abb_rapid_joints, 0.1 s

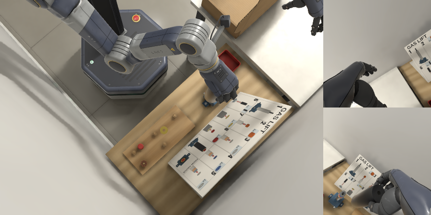R joints -12 51 -13 87 -2 -102 19, 575 -45 401, 0 -1 -100, 100 6 0, 40, tips 15 21 124, 22 75 125, 4 76 125, -13 68 122, -27 71 109. L joints 3 54 12 81 -2 -98 -14, 619 274 405, 0 0 -100, -100 0 0, 96, tips 15 12 123, 21 -106 124, 4 -106 125, -13 -107 122, -28 -104 102. Torso joints 686. Camera 613 -333 1351, -12 13 -98, 73 68 0
T_ROB_R: MoveAbsJ [-11.5,50.5,-13.4,87.5,-1.9,-102.1,18.7], vmax, fine, tool0;
T_ROB_R: g_MoveTo 39.9;
T_ROB_R: Set_thumb [15.3,20.6,124.1];
T_ROB_R: Set_index [21.6,75.4,125.2];
T_ROB_R: Set_middle [3.9,75.6,125.2];
T_ROB_R: Set_ring [-12.8,68.4,121.6];
T_ROB_R: Set_little [-27.2,71.1,108.9];
T_ROB_L: MoveAbsJ [2.9,53.7,11.7,81.3,-1.7,-98.0,-13.8], vmax, fine, tool0;
T_ROB_L: g_MoveTo 96.0;
T_ROB_L: Set_thumb [15.0,12.0,123.1];
T_ROB_L: Set_index [21.1,-105.6,124.2];
T_ROB_L: Set_middle [4.0,-106.2,125.3];
T_ROB_L: Set_ring [-12.6,-106.9,121.5];
T_ROB_L: Set_little [-28.2,-104.4,102.2];
Set_torso [686.1];

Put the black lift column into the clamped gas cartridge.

T_ROB_R: MoveAbsJ [-15.3,52.9,-14.2,84.2,-2.7,-101.3,21.9], vmax, fine, tool0;
T_ROB_R: g_MoveTo 25.0;
T_ROB_R: Set_thumb [18.1,52.5,113.9];
T_ROB_R: Set_index [20.4,55.9,120.3];
T_ROB_R: Set_middle [4.7,63.0,121.4];
T_ROB_R: Set_ring [-12.8,68.4,121.7];
T_ROB_R: Set_little [-27.0,71.0,108.9];
T_ROB_L: MoveAbsJ [2.9,53.7,11.8,81.4,-1.7,-98.0,-13.8], vmax, fine, tool0;
